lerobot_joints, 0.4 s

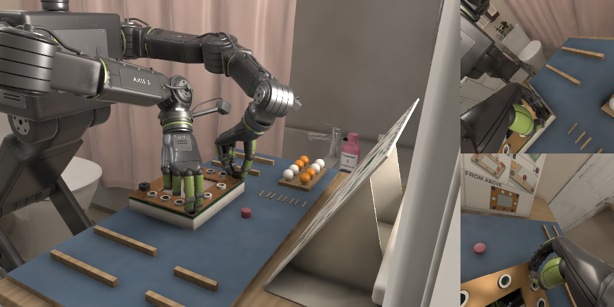R joints 93 20 -107 102 60 -97 129, 492 -97 67, 0 1 -100, 71 -70 -1, 18, tips 16 30 124, 24 63 126, 6 63 125, -10 43 57, -22 41 52. L joints 89 4 -106 46 117 -110 -153, 494 92 68, 0 0 -100, 97 -26 0, 18, tips 16 -31 124, 24 -64 125, 7 -63 125, -10 -43 57, -22 -42 51. Torso joints 360. Base. Camera 894 -661 423, -46 82 -34, 87 50 3
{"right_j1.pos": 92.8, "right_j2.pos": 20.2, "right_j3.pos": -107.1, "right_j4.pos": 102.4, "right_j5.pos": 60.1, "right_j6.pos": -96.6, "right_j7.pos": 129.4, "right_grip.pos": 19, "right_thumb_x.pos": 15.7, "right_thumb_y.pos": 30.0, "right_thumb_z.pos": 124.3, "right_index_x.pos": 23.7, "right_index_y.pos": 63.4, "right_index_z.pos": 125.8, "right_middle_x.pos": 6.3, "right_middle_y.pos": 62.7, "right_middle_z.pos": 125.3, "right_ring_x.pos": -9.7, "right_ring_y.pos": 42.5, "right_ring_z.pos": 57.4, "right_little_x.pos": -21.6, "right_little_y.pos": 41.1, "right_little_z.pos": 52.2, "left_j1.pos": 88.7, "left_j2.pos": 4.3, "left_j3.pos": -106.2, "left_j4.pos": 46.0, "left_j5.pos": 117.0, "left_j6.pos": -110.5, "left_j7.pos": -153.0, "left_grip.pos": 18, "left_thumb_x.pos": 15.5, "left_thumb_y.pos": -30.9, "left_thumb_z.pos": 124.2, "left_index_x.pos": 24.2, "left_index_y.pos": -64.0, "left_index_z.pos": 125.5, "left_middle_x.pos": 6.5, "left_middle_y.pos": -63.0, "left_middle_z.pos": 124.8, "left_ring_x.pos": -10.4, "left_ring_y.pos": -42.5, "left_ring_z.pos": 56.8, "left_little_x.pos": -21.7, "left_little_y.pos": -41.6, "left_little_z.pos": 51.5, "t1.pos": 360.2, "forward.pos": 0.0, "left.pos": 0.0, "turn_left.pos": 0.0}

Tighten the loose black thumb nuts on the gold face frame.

{"right_j1.pos": 94.2, "right_j2.pos": 23.8, "right_j3.pos": -108.3, "right_j4.pos": 107.3, "right_j5.pos": 55.7, "right_j6.pos": -90.7, "right_j7.pos": 120.3, "right_grip.pos": 21, "right_thumb_x.pos": 15.6, "right_thumb_y.pos": 27.9, "right_thumb_z.pos": 124.4, "right_index_x.pos": 23.8, "right_index_y.pos": 65.5, "right_index_z.pos": 125.8, "right_middle_x.pos": 6.4, "right_middle_y.pos": 64.7, "right_middle_z.pos": 125.3, "right_ring_x.pos": -9.7, "right_ring_y.pos": 42.5, "right_ring_z.pos": 56.6, "right_little_x.pos": -21.6, "right_little_y.pos": 41.0, "right_little_z.pos": 51.4, "left_j1.pos": 88.0, "left_j2.pos": 6.6, "left_j3.pos": -103.5, "left_j4.pos": 45.9, "left_j5.pos": 120.1, "left_j6.pos": -108.6, "left_j7.pos": -142.2, "left_grip.pos": 21, "left_thumb_x.pos": 15.4, "left_thumb_y.pos": -29.1, "left_thumb_z.pos": 124.2, "left_index_x.pos": 24.3, "left_index_y.pos": -66.0, "left_index_z.pos": 125.7, "left_middle_x.pos": 6.5, "left_middle_y.pos": -64.9, "left_middle_z.pos": 125.0, "left_ring_x.pos": -10.4, "left_ring_y.pos": -42.5, "left_ring_z.pos": 55.8, "left_little_x.pos": -21.2, "left_little_y.pos": -41.6, "left_little_z.pos": 51.6, "t1.pos": 360.3, "forward.pos": 0.1, "left.pos": 0.0, "turn_left.pos": 0.0}
